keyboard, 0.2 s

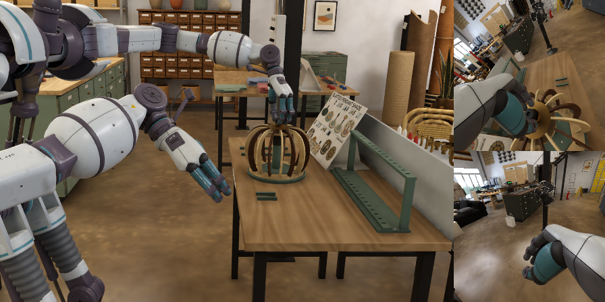R -11 373 951, 57 81 13, 23 0 -97, 15, tips 21 40 154, 33 75 155, 9 75 155. L 211 385 1744, -1 100 1, -48 -2 88, 31, tips 21 -32 153, 34 -84 155, 9 -84 154. Base. Camera 1437, 1 29 96, 100 -2 0

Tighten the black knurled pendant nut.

R> x1 L> q15 x1
